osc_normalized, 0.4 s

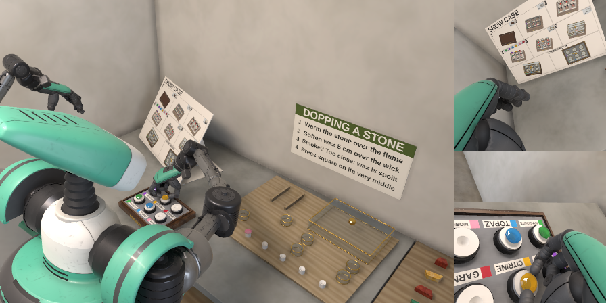R 467 179 40, -1 2 -100, -56 83 2, 11, tips 18 28 107, 17 64 108, 7 45 65, -10 42 58, -22 42 52. L 331 463 325, 0 0 -100, -100 0 0, 96, tips 15 12 123, 21 -106 124, 4 -106 125, -13 -107 122, -28 -104 102. Base. Camera -309 -637 932, 69 49 -53, 59 -81 1

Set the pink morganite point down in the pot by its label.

[0.000, 0.000, 0.000, 0.000, 0.000, 0.000, 0.60, -0.007, -0.027, -0.001, -0.003, 0.033, -0.006, 0.000, -0.008, 0.047, 0.002, -0.009, 0.028, 0.001, -0.010, 0.019, 0.000, 0.000, 0.000, 0.000, 0.000, 0.000, -1.00, 0.000, 0.000, 0.000, 0.000, 0.000, 0.000, 0.000, 0.000, 0.000, 0.000, 0.000, 0.000, 0.000, 0.000, 0.000, 0.000, 0.000, 0.000]
